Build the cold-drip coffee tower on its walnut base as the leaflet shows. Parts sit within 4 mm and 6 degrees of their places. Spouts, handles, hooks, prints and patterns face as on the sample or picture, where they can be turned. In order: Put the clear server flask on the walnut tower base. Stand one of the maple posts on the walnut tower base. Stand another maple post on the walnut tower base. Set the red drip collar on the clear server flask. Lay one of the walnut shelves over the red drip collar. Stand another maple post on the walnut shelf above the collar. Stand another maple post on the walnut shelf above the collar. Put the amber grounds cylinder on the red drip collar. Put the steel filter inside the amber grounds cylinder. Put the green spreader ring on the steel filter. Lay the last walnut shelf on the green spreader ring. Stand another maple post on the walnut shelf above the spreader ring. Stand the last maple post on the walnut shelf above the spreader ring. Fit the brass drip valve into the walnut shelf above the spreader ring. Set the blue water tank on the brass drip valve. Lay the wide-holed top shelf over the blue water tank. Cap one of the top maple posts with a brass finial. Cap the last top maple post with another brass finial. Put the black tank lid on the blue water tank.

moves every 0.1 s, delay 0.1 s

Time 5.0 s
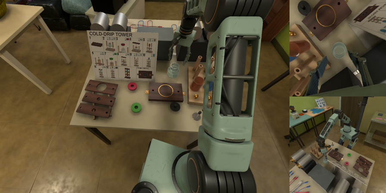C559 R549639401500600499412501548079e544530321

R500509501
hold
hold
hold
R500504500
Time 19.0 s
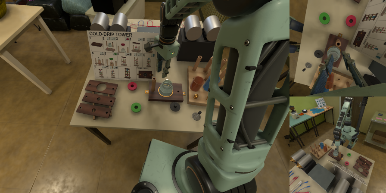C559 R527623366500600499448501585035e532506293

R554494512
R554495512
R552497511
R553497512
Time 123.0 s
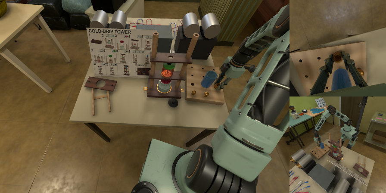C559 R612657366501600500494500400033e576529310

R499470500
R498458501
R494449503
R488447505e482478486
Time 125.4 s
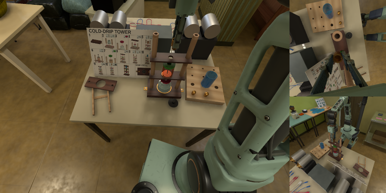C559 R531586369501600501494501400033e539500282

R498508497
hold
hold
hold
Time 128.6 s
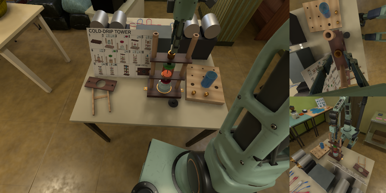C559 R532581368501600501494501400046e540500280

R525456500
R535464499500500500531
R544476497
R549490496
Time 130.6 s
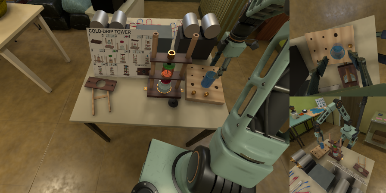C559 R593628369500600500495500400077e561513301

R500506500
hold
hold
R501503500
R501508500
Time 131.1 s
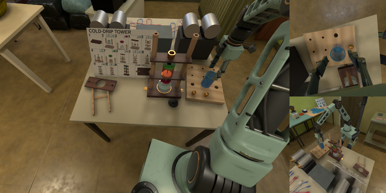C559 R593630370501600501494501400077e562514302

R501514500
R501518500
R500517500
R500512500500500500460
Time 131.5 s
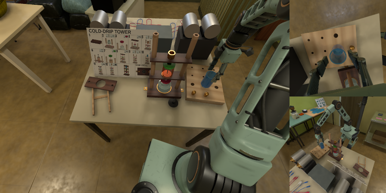C559 R594636369501600501494501400077e563516304

R500506500500500500460
R500502500500500500460
R500500500500500500460
R500500500500500500460
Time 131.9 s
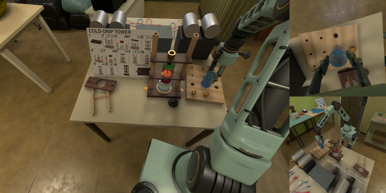C559 R594639370501600501494501400059e564517305

R500500500500500500490
R500500500500500500490
R500500500500500500490
hold
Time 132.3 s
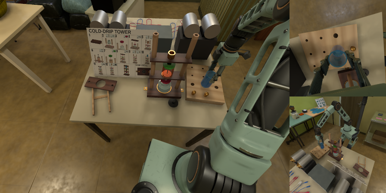C559 R594639370501600500494501400059e564517305

hold
R500494500
R499486500
R496475502
R492467505
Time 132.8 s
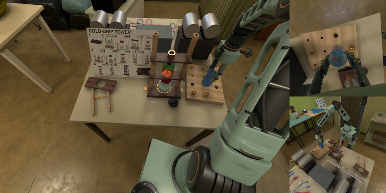C559 R593633370501600501494501400059e562515303

R485460510
R478456515
R474455517
R473457517
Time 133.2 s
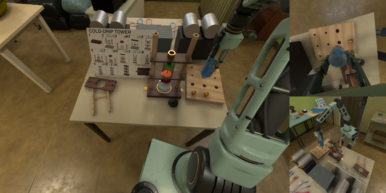C559 R585615375501600501494501400059e557511299

R471457517
R470456517
R471458515
R470458514
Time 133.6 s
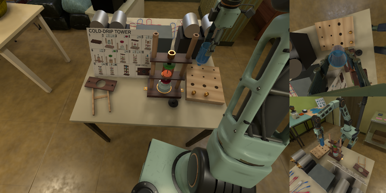C559 R572596382501600501494501400059e552509298

R468458512
R467458510
R466460506
R465460501
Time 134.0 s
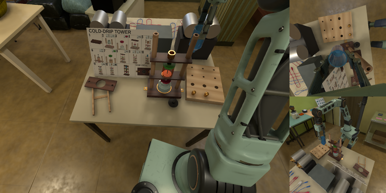C559 R560580386501600501494501400059e549509299

R463461494
R463465487
R462473477
R463483470
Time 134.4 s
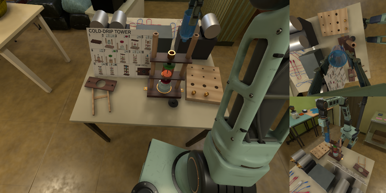C559 R542563381501600501494501400059e542506293

R468496466
R475507468
R485512478
R493512490
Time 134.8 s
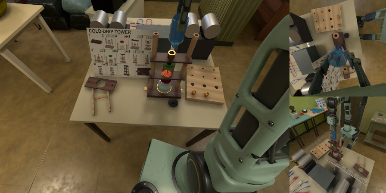C559 R531564368501600501494501400059e539500281

R498508498
R500503500
hold
hold
R500502500
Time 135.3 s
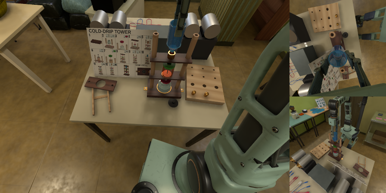C559 R530566368501600500494501400059e539500280

R500504500
R501505500
R501506500
R500506500
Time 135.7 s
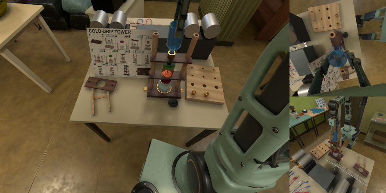C559 R530568368501600500494500400059e539500280

R500507500
R500508500
R500510500
R500512500
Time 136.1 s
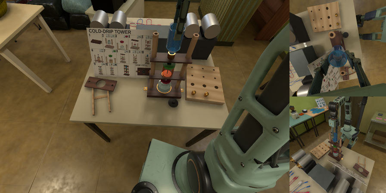C559 R530570368500600501495501400059e539500280

R500513500
R500512500
R500512501
hold
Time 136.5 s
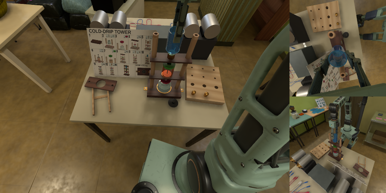C559 R530572368501600501494501400059e539500280

hold
R500506501
R500501501500500500510
R500500500500500500509
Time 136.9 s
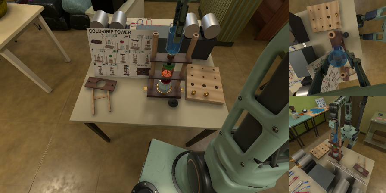C559 R530572368501600501494501400059e539500280

hold
hold
R500499501
R500496501
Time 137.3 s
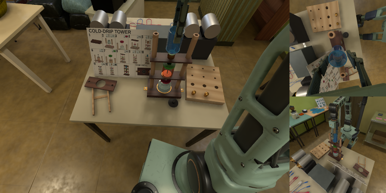C559 R530572368501600501494501400068e539500280

R500493500
R500488499
R500484500
R500485500
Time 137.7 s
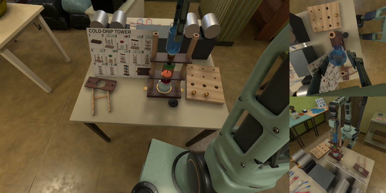C559 R530568368501600501494501400068e539500280

R500490501
R500495500
hold
hold
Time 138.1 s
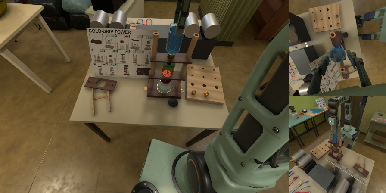C559 R530564368501600501494501400068e539500280

R500500500500500500476
hold
hold
hold
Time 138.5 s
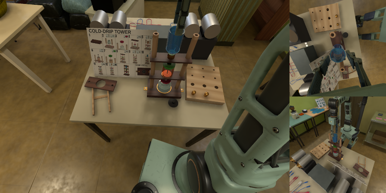C559 R530564368501600501494501400052e539500280

hold
hold
hold
R500502500
R500505500
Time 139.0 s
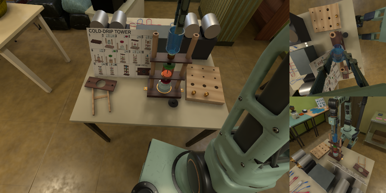C559 R530565368501600501494501400044e539500280

R500507501
R500509501
R500512501
R500516501
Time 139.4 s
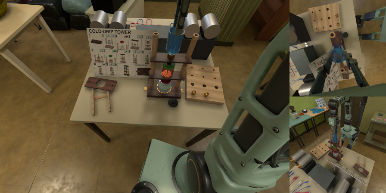C559 R530566368500600501494501400044e539500281

R500518502
R500520502499500500497
R500521502499500500508
hold
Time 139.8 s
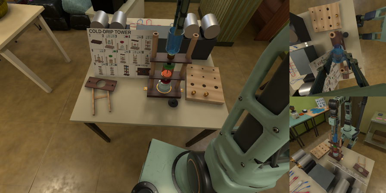C559 R530566368500600502494502400044e539500281

hold
hold
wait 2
R500515503
R500509503499500500510
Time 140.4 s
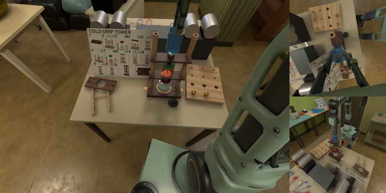C559 R530566368500600502494502400045e539500281

R500503502499500500506
R498496501
R489486501
R478481501
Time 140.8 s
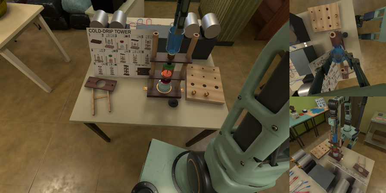C559 R530564368500600500494500400050e539500281

R462489503501501500500e487502507
R452501504500502500500
R450514503
R454524502500502500540
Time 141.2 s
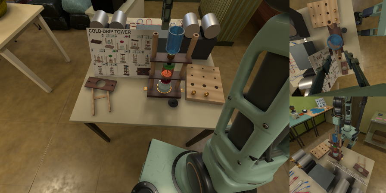C559 R512561369500600500493500400050e533502285

R456531502500502500540
R458535502500501500540
R461538502501501501534
R463539501501502501500
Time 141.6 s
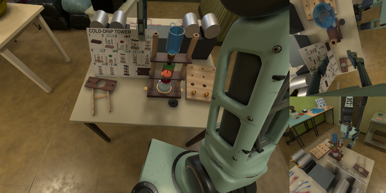C559 R496573370501600500491500400077e529504289

R463539502
R463541503500502500500
R464541503
R465540502500502501500
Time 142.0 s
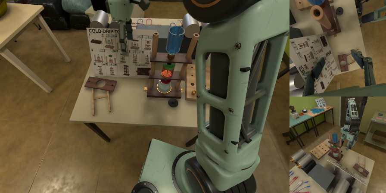C559 R479591371501600500488500401098e522509295

R464540503
R464540504501501501500
R464540504501502500500
R464540503
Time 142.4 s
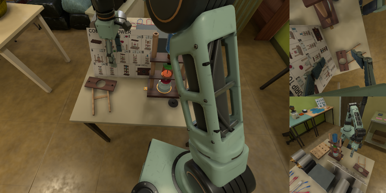C559 R462610372501600500485500401098e510520305

R464540504500501501500
R464540505500502501500
R464542505
R465542504501502501500
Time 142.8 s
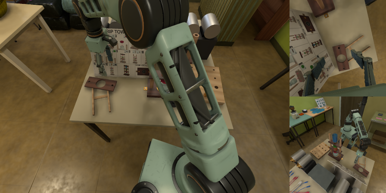C559 R448626374501600500483500401098e501530310

R466542504
R466542505501501501500
R470541505501501500500
R476538504
